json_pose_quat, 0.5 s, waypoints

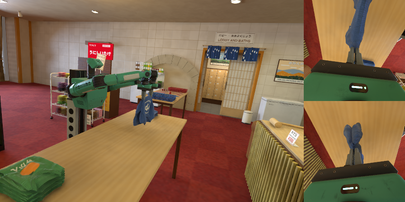R 704 -110 322, 0 0 -100, -100 1 0, 4. L 705 66 321, 0 0 -100, -100 1 0, 4. Base. Camera 1246 -1415 593, -33 92 -20, 93 35 10
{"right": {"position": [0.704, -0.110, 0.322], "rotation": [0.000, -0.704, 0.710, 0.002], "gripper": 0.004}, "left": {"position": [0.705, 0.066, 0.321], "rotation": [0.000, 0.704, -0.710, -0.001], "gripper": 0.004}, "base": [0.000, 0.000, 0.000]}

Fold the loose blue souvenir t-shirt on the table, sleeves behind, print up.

{"right": {"position": [0.711, -0.111, 0.320], "gripper": 0.005}, "left": {"position": [0.712, 0.066, 0.318], "rotation": [0.000, 0.703, -0.711, -0.001], "gripper": 0.000}}
